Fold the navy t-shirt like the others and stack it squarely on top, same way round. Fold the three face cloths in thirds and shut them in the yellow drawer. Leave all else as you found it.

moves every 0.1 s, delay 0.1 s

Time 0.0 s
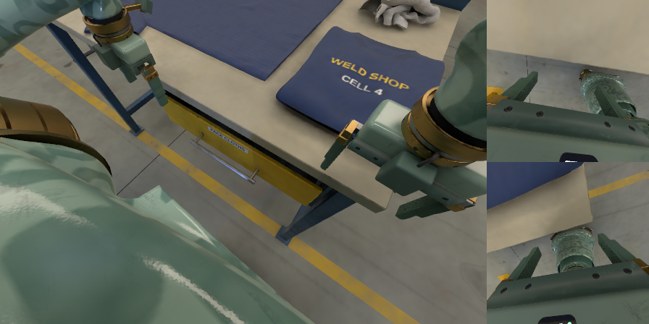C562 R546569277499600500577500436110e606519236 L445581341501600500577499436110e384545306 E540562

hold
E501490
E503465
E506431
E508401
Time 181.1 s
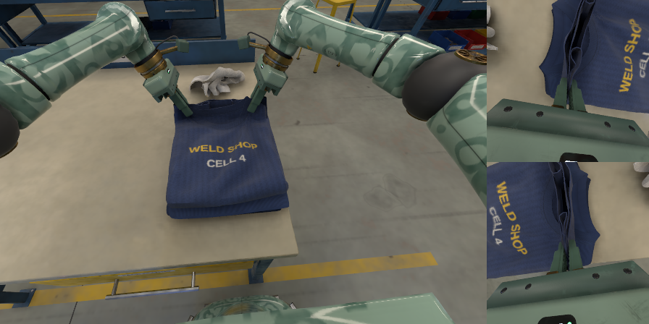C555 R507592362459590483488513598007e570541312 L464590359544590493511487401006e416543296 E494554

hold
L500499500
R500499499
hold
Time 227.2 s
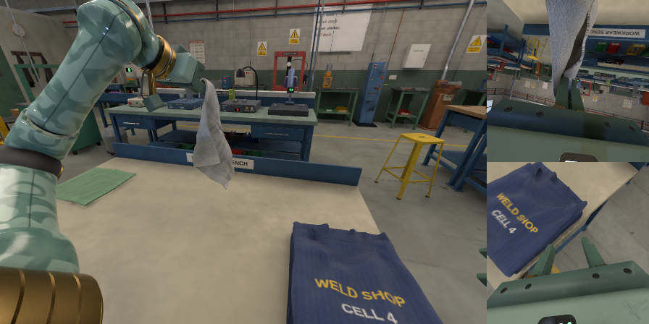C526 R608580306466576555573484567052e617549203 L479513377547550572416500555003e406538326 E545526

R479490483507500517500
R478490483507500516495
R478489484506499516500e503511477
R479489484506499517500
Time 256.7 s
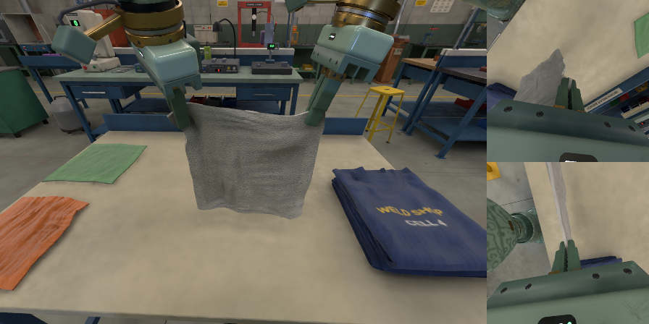C536 R529533325474597500501500600003e597507285 L476533325500597526443479579003e413498283 E500536

hold
hold
hold
hold
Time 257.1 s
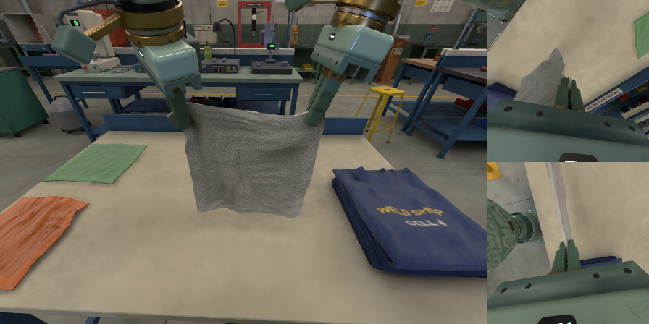C536 R529533325474597500501500600003e597507285 L476533325500597526443479579003e413498283 E500536

hold
hold
hold
hold
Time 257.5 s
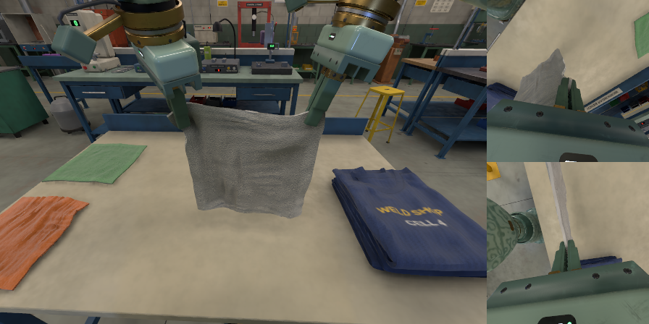C536 R529533325474597500501500600003e597507285 L476533325500597526443479579003e413498283 E500536

hold
R501504507505500500500 L499505508
R501508515510501500500 L499511516
R501510519511502500500 L499514521
R502509519511502500500 L498513521e503511508
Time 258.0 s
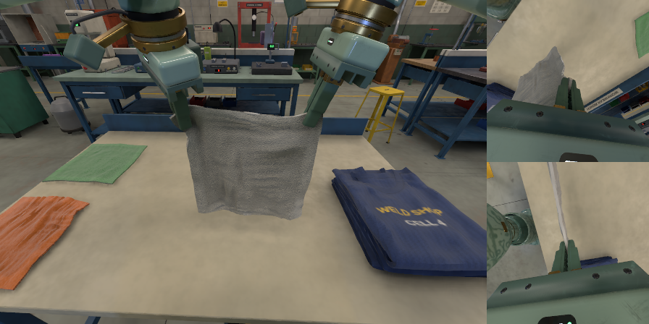C536 R529535329474596509502491600003e598510285 L476536330500597525443479580003e414502286 E500536

R502508519512501500500e506509501 L498513519e503510507
R502509519512501500500 L499512519501501500500
R502510519509501500500 L499512519
R501512519505501499500 L499512519502500500500
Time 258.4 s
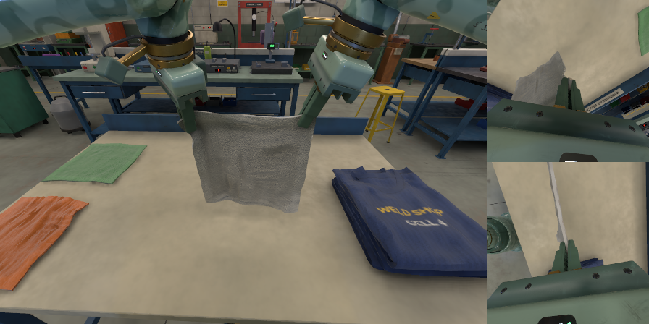C536 R530539338475593525504475597003e600514287 L476542339500597526444479580003e416507290 E500536

R501512519503501499500 L499512518503500500500
R501512519503501500500 L499512517503500500500
R501511519503501500500 L499512516503501500500
R501512517503500500500 L499512515503501500500
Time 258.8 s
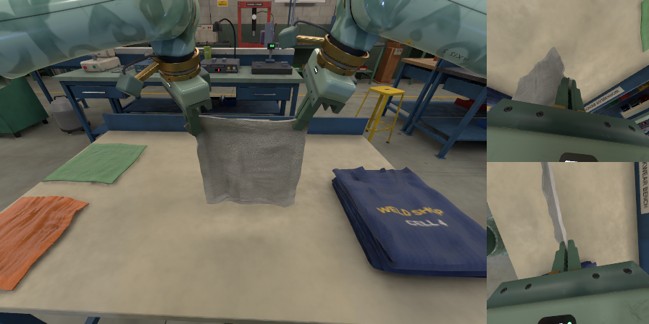C536 R530545346475592529505472596003e598519289 L476547347501596528443477579003e417512293 E500536

R501514508501500500500 L499514508501500500500
R501516499 L499516499
R501517494498500499500 L499517493499500500500
R501518492 L499517492498500500500
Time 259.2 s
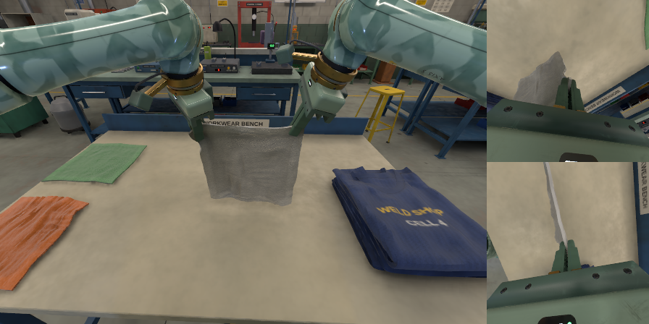C536 R530552349475592529505471596003e598523290 L476554349501596529443476579003e416516294 E500536

R501519487497500500500 L499518487497500500500
R502520481497500500500 L499518482497500500500
R501519478497500500500 L499518479497500500500
R501520478497500499500 L499518478496500500500
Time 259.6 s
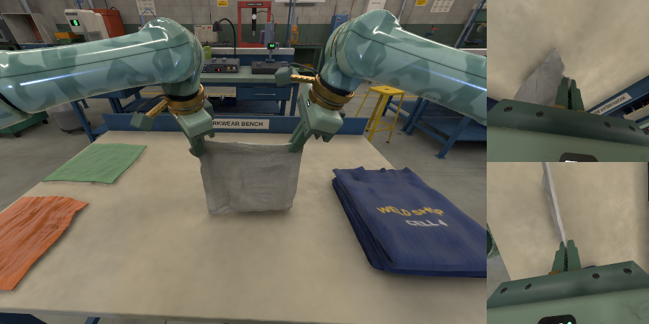C536 R530559344475593526504474597003e601526289 L476561344501597526443479580003e414519294 E500536

R501520478496499499500 L499518479496500500500e491503497
R501520478496499500500 L499519479497500500500e491503497
R501520477497500500500 L499518478497500500500
R501520478497500499500 L498518479496501500500
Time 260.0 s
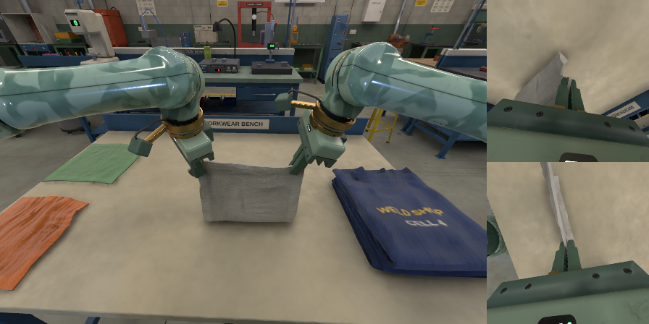C536 R529569334474594521503479598003e606530287 L476570335501598521443483580003e410521293 E500536

R501520478496500499500 L499518479496501500500
R501520478496500500500 L499519479497500500500
R502520478496500500500 L499518479497500500500
R502520477496499499500 L499518478496500500500
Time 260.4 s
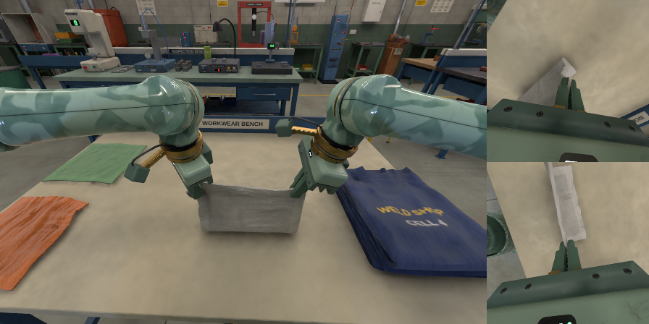C536 R529577324474595517503484599003e610534285 L476579326501599517444487582003e407525293 E500536

R501519478497499499500 L499517479496500500500
R501518478497500500500 L498516479497500500500
R501518478496500500500 L498516479497500500500
R501519478496500499500 L499516479497500500500
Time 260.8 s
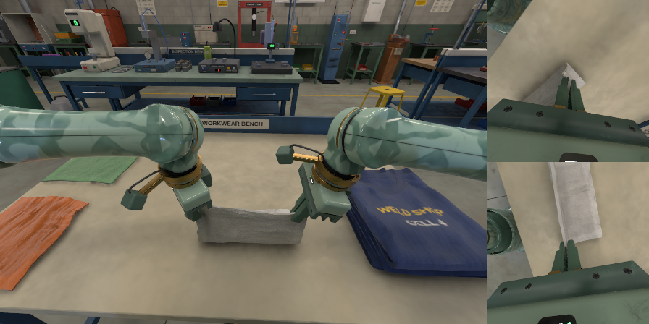C536 R529585315474596513503488599003e612538284 L476586317501599512444490582003e405528292 E500536

R502519478497500499500 L499517480497500500500
R502518478497499499500 L499517480497500500500
R502518478496499499500 L499516479497500500500
R501519478496500499500 L498516479497500500500
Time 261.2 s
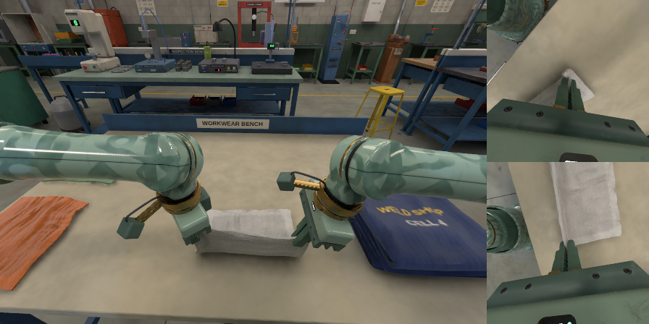C536 R529594306474596508502492600003e614542283 L476594309500600508444494583003e405532293 E500536

R501518478497500499500 L498516479497500500500
R501517478497500500500 L499515479497500500500
R502515476497500500500 L499513477497499500500
R502512475497500499500 L499510476
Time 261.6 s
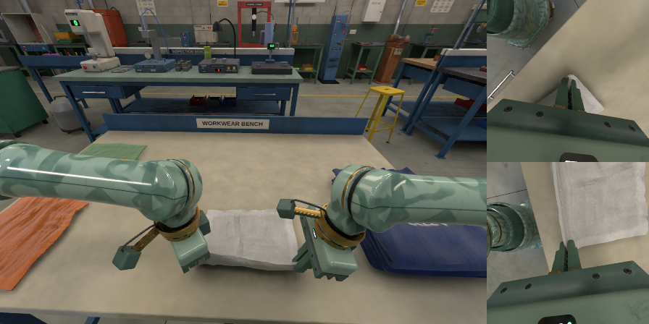C536 R529601297474596505502496600003e615546281 L476601300500600504444497583003e404535293 E500536

R501511474 L498509475498500500500
R501511473498500499500 L498509475
R502510473497499499500 L498508475498500500500
R502509475 L499507477498500500500
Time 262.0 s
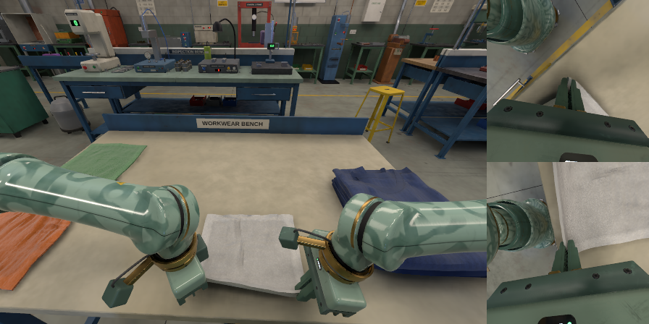C536 R529606287474597502501498600003e616549280 L475605290500600502444499583003e405538293 E500536

R502507484498500499500 L499505485
hold
hold
L498499499
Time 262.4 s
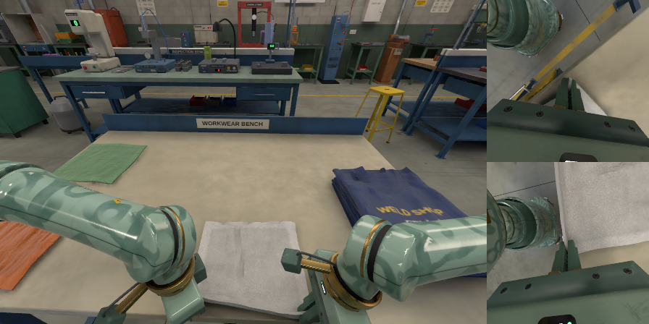C536 R529608281474597501501500600003e616550280 L475607285500600500444500583003e405538294 E500536

E500502
E500517
E500541
E500560
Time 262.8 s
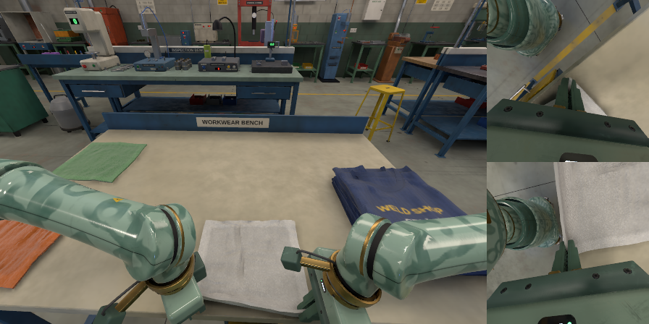C538 R529607282474597500501500600003e616549280 L475606285500600500444500583003e405538294 E500538

E500560
E500541
hold
hold
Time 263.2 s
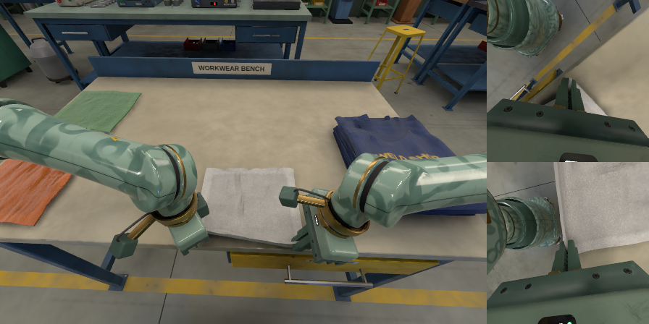C551 R529603285474597500501500600003e615545284 L475601288500600500444500583003e405533297 E500551

hold
hold
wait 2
R501495503496499499500 L500496503496501499500
R501490508492499499500 L501493507492502499500
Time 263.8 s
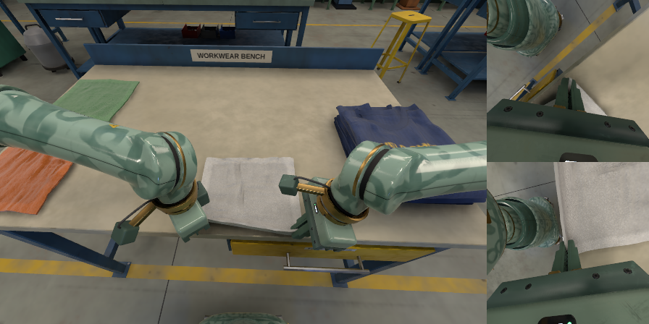C552 R529602285474597500501500600003e615544284 L475601288500600499444500583003e405533297 E500552

R500488511490499499500 L501492509490503500500
R500489511490499499500 L501492509490503500500
R500491512490499499500 L500494510490502500500
R500493514489498500500 L500495511489501500500
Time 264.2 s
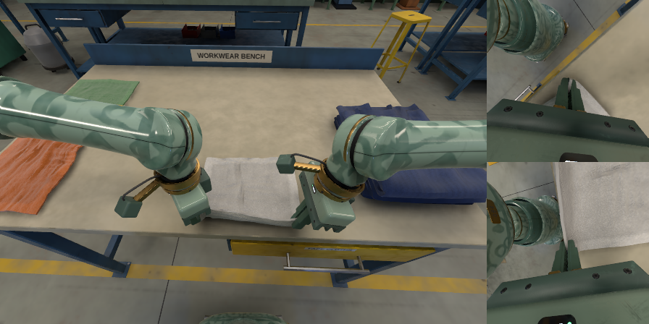C552 R529597290475596486499514599003e614540286 L476598292500599485447513584003e405532297 E500552

R500495516488498500500 L500496511488500500500
R500495516488499500500 L500497511488500500500
R500499515488499500500 L499500511489500500500
R500504515489498500500 L499503511489499500500
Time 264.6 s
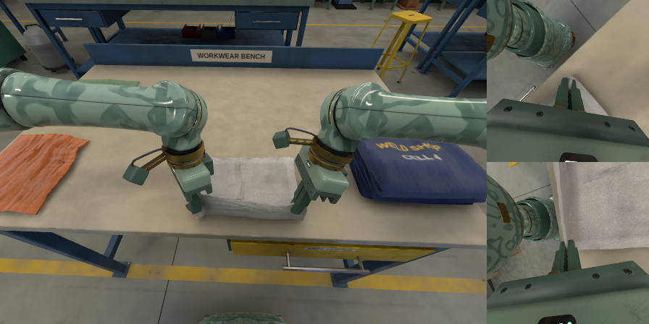C552 R529595297475592469497531595003e610540289 L476596297500595468448527581003e407533298 E500552

R500506516489498500500 L500504512488499501500
R501506516489499500500 L500505512489500501500
R501509514490499500500 L500507511491500500500
R500513512492499500500 L499509509492500500500
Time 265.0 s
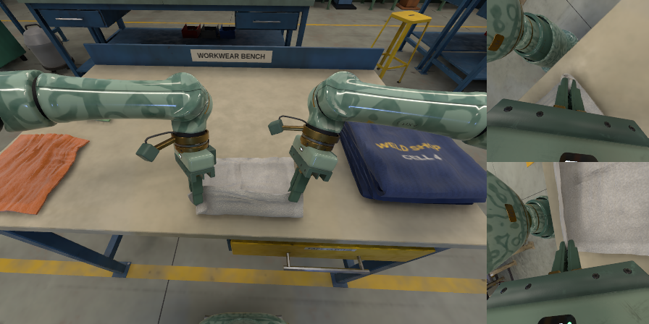C552 R529598304475585453494547588003e604543293 L476598302500588453447540575003e412537300 E500552

R500514512492499500500 L499510508492500500500
R500513511493499500500 L500509508492500500500
R500508507496499500500 L500506505
hold
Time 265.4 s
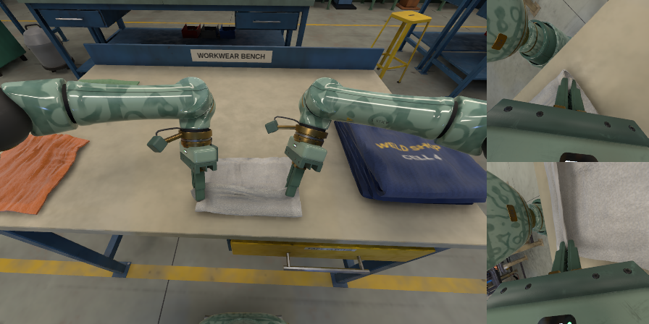C552 R529604308476579444493556583003e599546295 L476602306500582443448548570003e416540301 E500552

hold
hold
R500499500500500500510 L500499501500499500510
R500498501501500500514 L500498502501499500514
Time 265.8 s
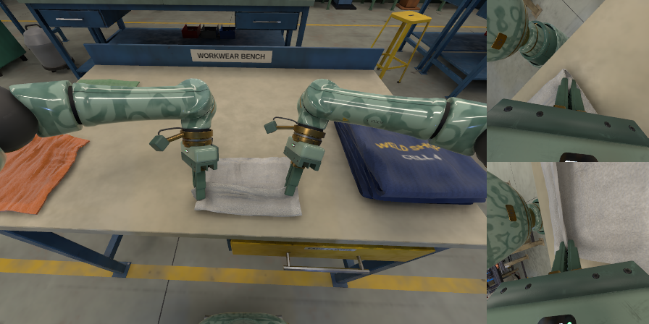C552 R529604309476579444493556582003e598547296 L476603306500582443447549570005e416541301 E500552

R500497501 L501497502
R500497501501501500509 L501497502502500500509
R500498502502501500500 L501498502e501494500
R499498503 L500498502502500500500
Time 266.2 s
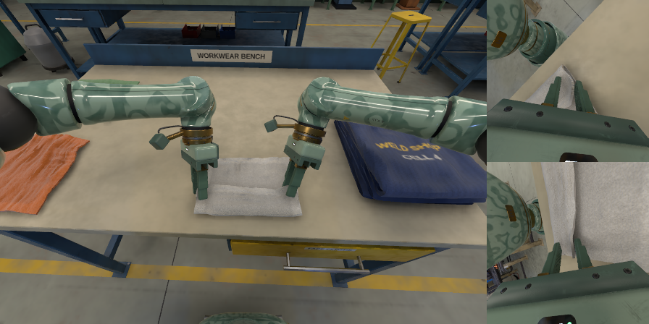C552 R529604310475580445493555583026e598546296 L476602307500583444447547570026e416540301 E500552

R499498507505501500500 L500498507505500500500
R500498512509501500503 L500498513508500500503
R500498514510501500500 L501498516510501500500
R500499515510501499500 L501498517510501500500
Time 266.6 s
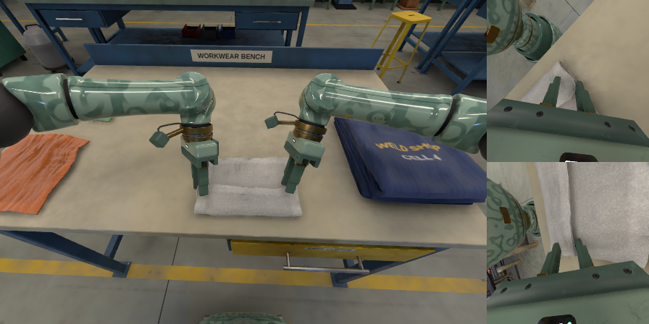C552 R529603314475585453494547588029e599545296 L476602312500588452447541574029e416538302 E500552

R500499515510501499500 L500498517510500500500
R500498515510501500500 L500498515510499500500
R500497510507501500500 L500497511508493501500
R501496506504501498503 L500495507505487503503
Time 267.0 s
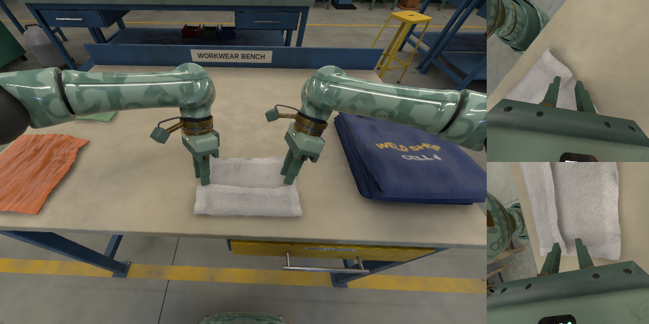C552 R529603320475591466496534594029e600544295 L477601319500594465446529579029e415536301 E500552

R501495504503500498500 L500495504504484504500
R501495504503500498500 L500494504504484504500
R501494504503500498500 L500494504503484504500
R500494504503500498500 L500494504503484504500
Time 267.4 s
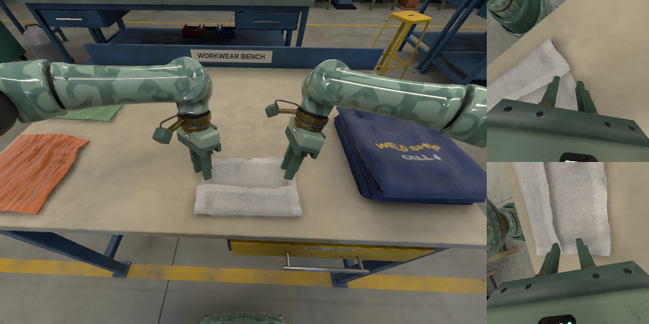C552 R529601323478593470498530595032e599542296 L477599321502596471427522565032e414533301 E500552

R500495504503500498500 L500494505504484504500e499488499
R501495503503500498503 L500494505504484504500e500487499
R501495503503500498500 L500494505503484504500e500488499
R501495504503500498500 L500494504503484504503
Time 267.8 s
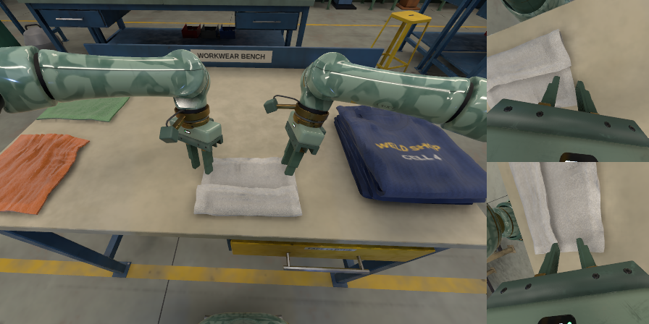C552 R529599324480594474498526596035e599540296 L477597323503597475414515548032e414529301 E500552

R501495504503500498500 L499495504504484504500
R501494504503500498500e498491501 L499494505504484504500
R501494504503500498500 L499494504503484504500
R501494504503500498500 L500494505504484504500
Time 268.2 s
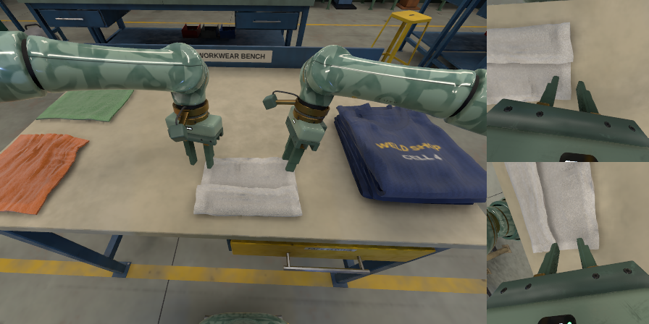C552 R530597326483596478499522598035e598538297 L476594325502598481404507526035e414524300 E500552

R501495504503500498500 L500494505504484504500
R501495504503500498500 L499494505503484504500
R501497503503500497500 L500497503503484502500
R501500502503500497500 L500499502503484501500
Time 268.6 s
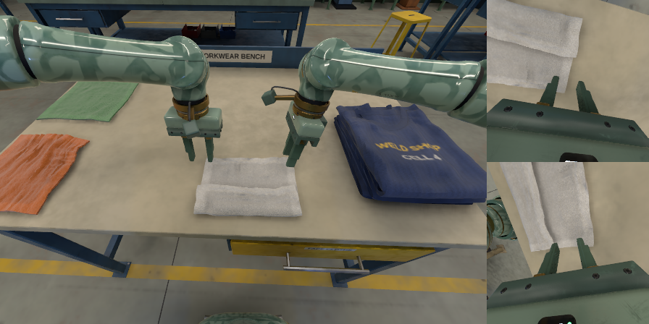C552 R530594328486598483500517599035e597535297 L476592328500599486400500499035e416520300 E500552

R500501502503500498500 L500500502503484501500
R500500502503500498500 L501500502503484501500e503491499
R501500502504500497500 L501500502503484501500
R501500501504500497500 L500500502503484501500
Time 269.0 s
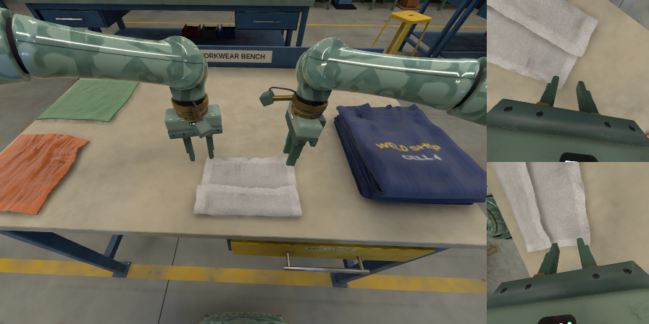C552 R531595330490599487500513599035e597534297 L477592329502600490403499474035e416516299 E500552

R501500502503500497500 L500500502503484501500
R501500502503500497500 L500500503503484501500
R501501502503500498500 L500501503502484501500
R501501502503500498500 L500500502502484501500
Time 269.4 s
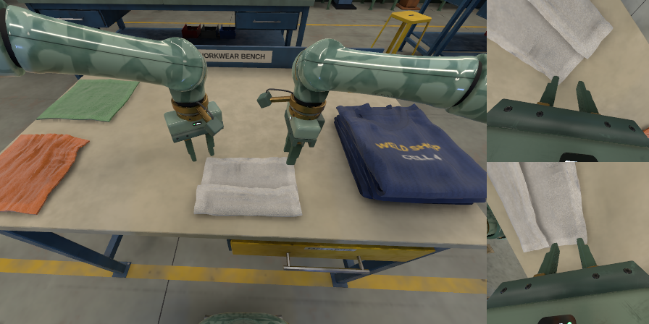C552 R531595331495600493501508600035e596533298 L477593330502600495413499451035e417514299 E500552

R501500501503500497500 L500499502503484501500
R501499502504500497500 L500500502503484502500
R500500502504500498500 L500500502503484501500
R501501502503500498500 L500500502503484501500e506491499
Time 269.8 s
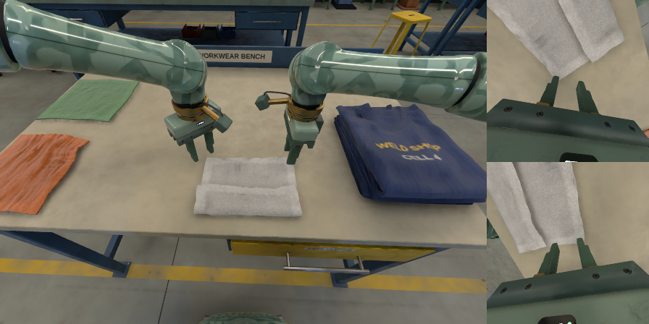C552 R531595332498600497501503600035e596533298 L477593331501600498425499434035e418512298 E500552

R501502501502500498500 L500502502502483501500
R501503501 L501505502501482500500
R500505502 L501505502500482500500
R500505502 L500506502500482500500
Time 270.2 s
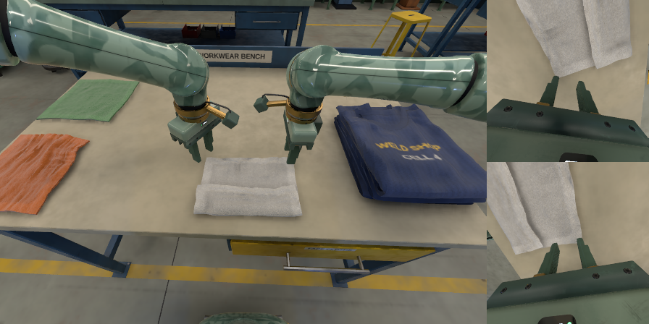C552 R532597333500600500501500600035e595533298 L477594333500600500448501415035e421510298 E500552

R501504501 L501505502501482500500e499507502
R501504501 L501505501501482500500e501505502
R501505502 L500506501500482500500e503501501
R501505502 L501506502500482500500e503504502
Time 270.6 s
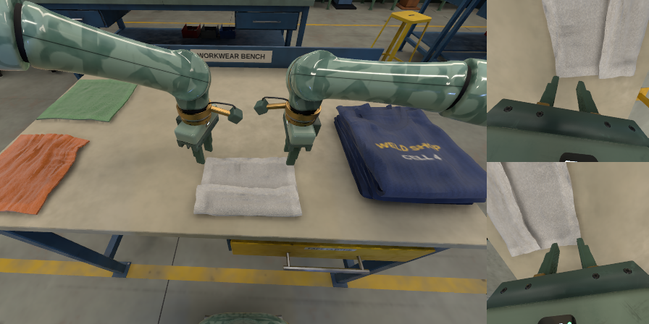C552 R532599334500600500501500600035e595535298 L477597334500600501473500404035e422511299 E500552

R500504501 L501506502500481500500e501508503
R500503501 L500505502501483500500e500506502
R500502501 L500503500501490500500e500503501
hold
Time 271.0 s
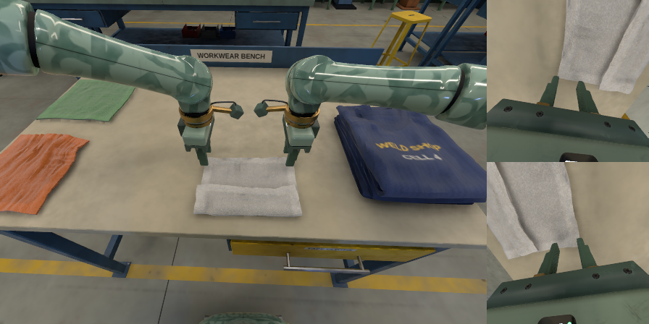C552 R532601334501600500501500600035e594536298 L477600334500600500499500400035e422513300 E500552

hold
hold
R500514501500500500495 L505514502500500500495
R499526502 L510525504
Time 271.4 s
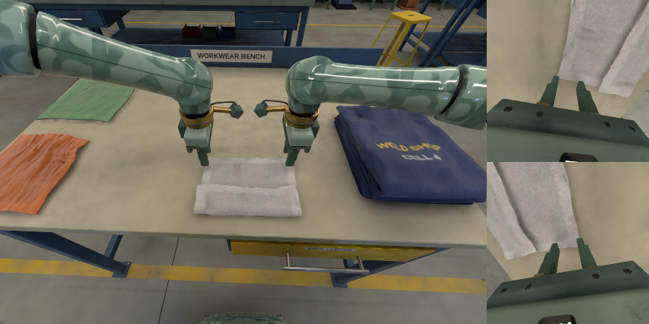C552 R532601335500600500501500600035e594537299 L478600335500600501500501400035e423515301 E500552

R500520502 L508519504
R500505501
hold
hold
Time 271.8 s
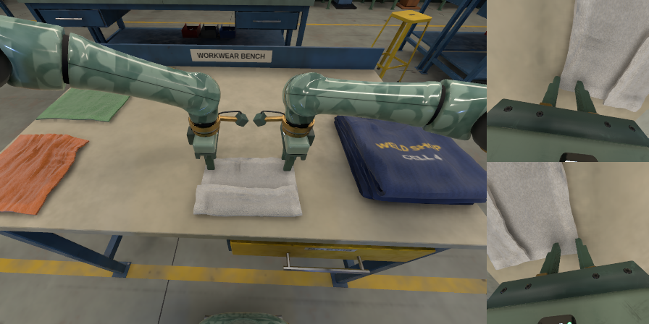C552 R532608335501600500501500600030e593541299 L480607336500600501500501400030e426519302 E500552

hold
L500500499
hold
hold
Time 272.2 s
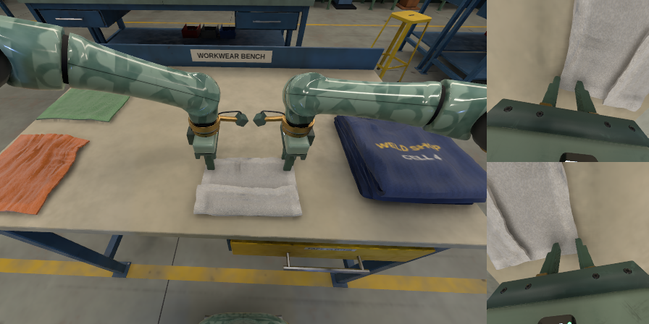C552 R532608335501600500501500600030e593541299 L480607336500600501500501400030e426519302 E500552

hold
R500500499
R500501499 L500501500
R500502500
R500502500 L500501499
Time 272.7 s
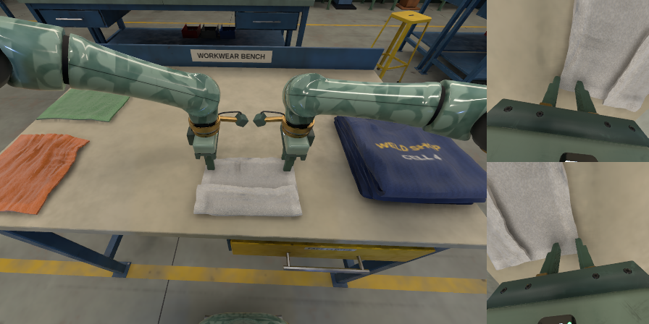C552 R532609335501600500501500600030e593541299 L480607336500600501500501400030e426519302 E500552

hold
R500502499 L500502500
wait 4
R500502500500500500494 L500502499500500500494
R500502499
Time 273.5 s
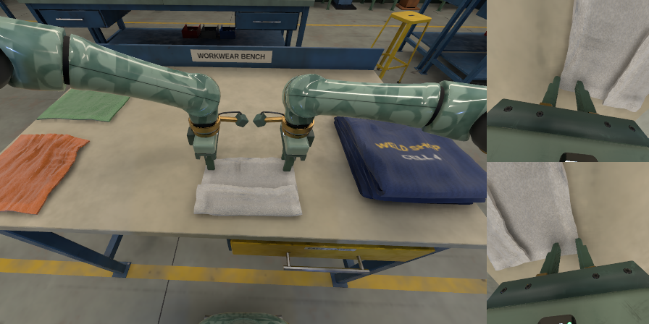C552 R532609335501600500501500600028e593541299 L480607336500600500500500400030e426519302 E500552

hold
hold
R500502499500500500494 L499502499500500500494
hold
